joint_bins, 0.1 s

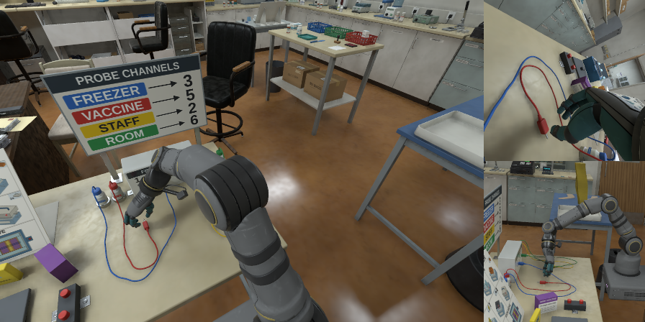R joints -12 28 -2 93 48 59 -130, 494 198 58, 28 9 -96, -33 94 0, 21, tips 13 23 104, 20 56 105, 5 56 105. Torso joints 501. Base. Camera 14 120 621, 67 -35 -66, -47 -88 0

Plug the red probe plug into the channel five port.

128 130 128 131 130 122 127 66 128 128 128 128 128 128 128 128 128 128 128 128 128
